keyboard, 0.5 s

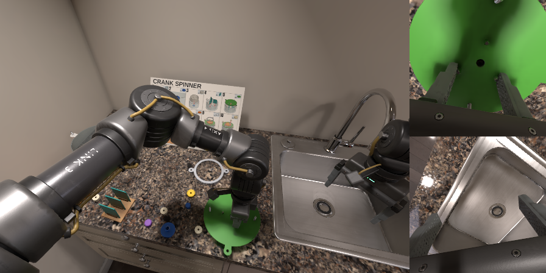R 378 463 251, 0 100 0, -54 0 84, 110. L 105 623 284, 0 100 0, 21 0 98, 57. Base. Camera 676, 0 69 72, 100 0 0

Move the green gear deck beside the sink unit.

L> d29 f27 s21 x9
